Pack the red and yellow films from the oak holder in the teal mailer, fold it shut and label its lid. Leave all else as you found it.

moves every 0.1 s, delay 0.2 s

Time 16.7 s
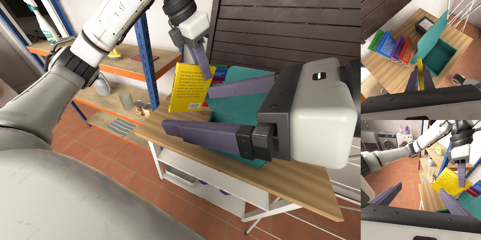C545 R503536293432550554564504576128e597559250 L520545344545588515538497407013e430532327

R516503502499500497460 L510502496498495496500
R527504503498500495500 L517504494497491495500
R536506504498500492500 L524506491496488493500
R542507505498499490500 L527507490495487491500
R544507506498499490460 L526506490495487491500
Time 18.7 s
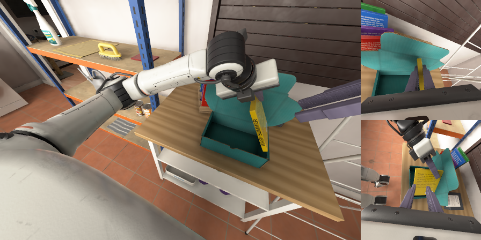C545 R568546301462581545559484579035e619545225 L563560332567562542574444464013e453550326

hold
L500500500
hold
L500504500
L500512500
L500522500
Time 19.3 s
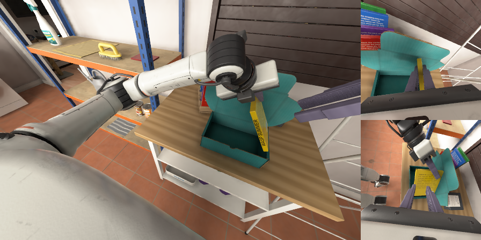C545 R567546301462581545559484579035e619545225 L563560332567562542574444464013e453550326

L500532500
L500534500
L500529500
L500522500
L500516500
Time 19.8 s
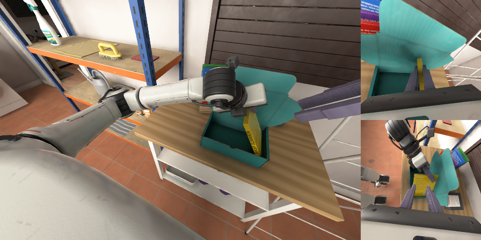C545 R567546301462581545559484579035e619545225 L563575332567561542574444464013e450559324

L500510500499499500540
L500505500499499500540
L500501499500500500540
L500499499500501500540
L500499500500500500527
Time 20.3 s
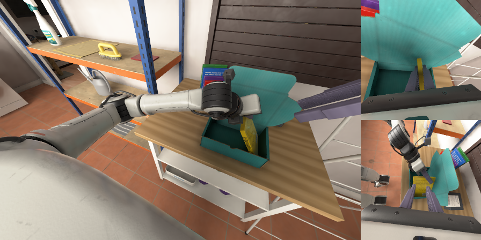C545 R567546301462581545559484579035e619545225 L563580332567562542575443465034e449562323

hold
L500500500
hold
L496503502500500501500
L489510505e486500501
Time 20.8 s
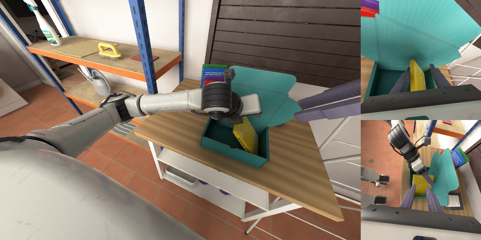C545 R567546301462581545559484579035e619545225 L563580332567562542575443465061e449562323

L482517508501500502500
L479523510502500504500
L481527508503500506500
L485529507504500508500
L489528505504500509500
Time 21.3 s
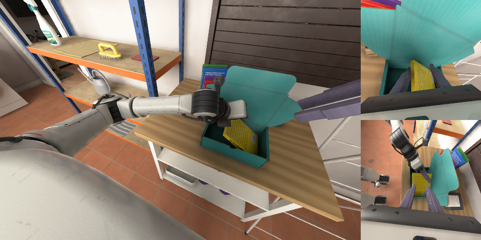C545 R567546301462581545559484579035e619545225 L555590336563564544578449463061e441564322

L492525504504500510500
L495520502505500511500
L496514502506500512500
L497511501506500513500
L499508501506500514500
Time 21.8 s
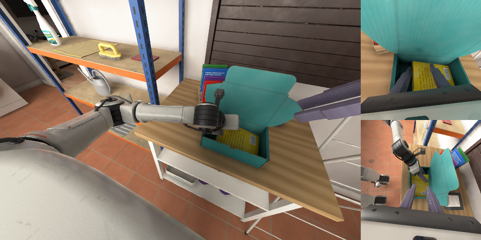C545 R567546301462581545559484579035e619545225 L550602338550571550586469459061e444565322

L500505500506500513500e524489502
L500504500505500510500e519491501
L499503501503500506500
L496502503
R500500500 L494502505
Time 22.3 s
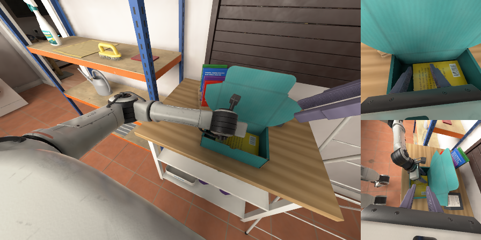C545 R567546301462581545559484579035e619545226 L550605338536574557590490457062e454561322

L493502506
L494499504
L496494502
L500486500
L501479499
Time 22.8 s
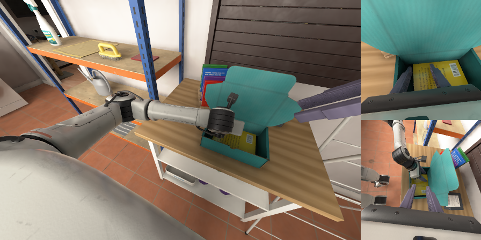C545 R567546301462581545559484579035e619545225 L547604340535574557590490457061e452561323

L502473498
L502467498
L502469497
L501477498
L500486499
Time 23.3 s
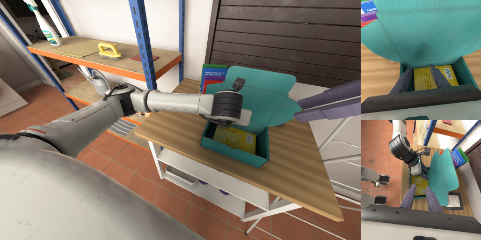C545 R567546301462581545559484579035e619545225 L548589339535574557590490457061e455554325

hold
L501499500
hold
hold
hold
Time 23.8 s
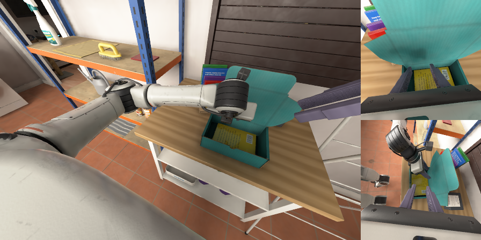C545 R567546301462581545559484579035e619545225 L548586339535574557590491457061e455552325

L491496502500503501473
L480491504499507503500
L467485508498511504500
L459481511498514505500
L456479516498516505500
L457478520498516505500
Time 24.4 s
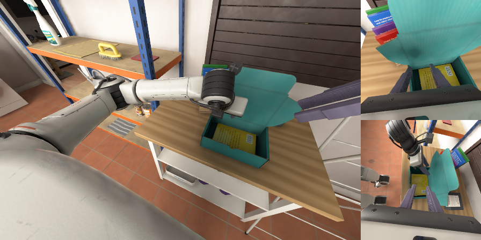C545 R567546301462581545559484579035e619545225 L538581342539577551584494446049e439549327

L460478525499517504500
L464478530500518503500
L471479536501518503500
L481479540501519502500
L496480541501519500500
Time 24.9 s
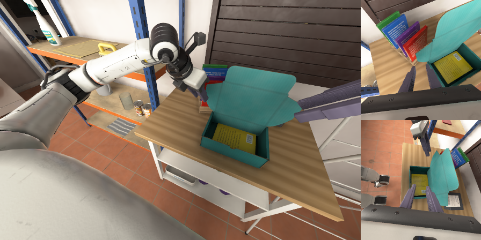C545 R567546301462581545559484579035e619545225 L516569355547580536563498422034e414542323

L509482539502519499500
L522485530502519498500
L532487522502519497500
L540492512502519497500
L544497503502518497500
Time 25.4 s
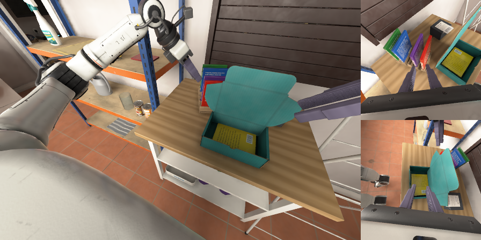C545 R567546301462581545559484579035e619545225 L520559374559579518532499405034e426539326

L546503496502518497500
L544507493501517497500
L534509493501513498500
L523507495501509498500
L511503498
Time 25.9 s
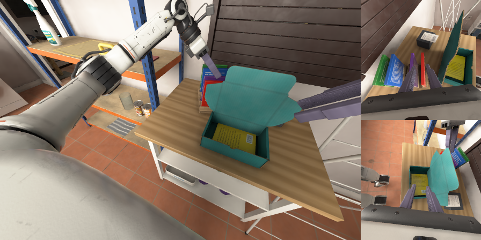C545 R567546301462581545559484579035e619545225 L543559374566575498498499400034e449537328

hold
L500500500
L500501500500500500500
hold
L500500500
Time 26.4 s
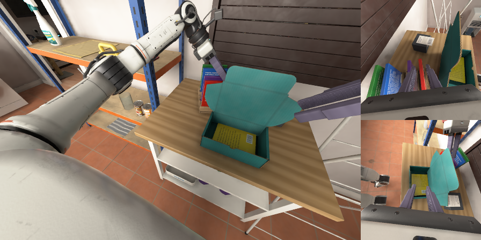C545 R567546301462581545559484579035e619545225 L547561373567574495493500400034e452537328

hold
hold
hold
L500499501
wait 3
L504508500
L509516500
